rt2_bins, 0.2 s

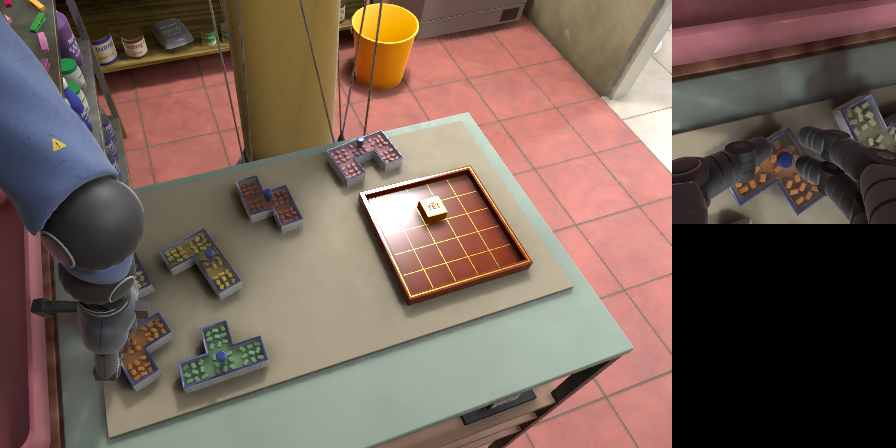R 764 -524 63, -17 -18 -97, -95 29 12, 24, tips 0 -24 177, 15 22 178, -15 22 178. Base. Camera 1166 -351 828, -53 23 -81, 34 94 4

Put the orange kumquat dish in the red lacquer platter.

0 128 128 128 128 128 128 217 128 130 128 128 128 128 128 125 129 128 128 128
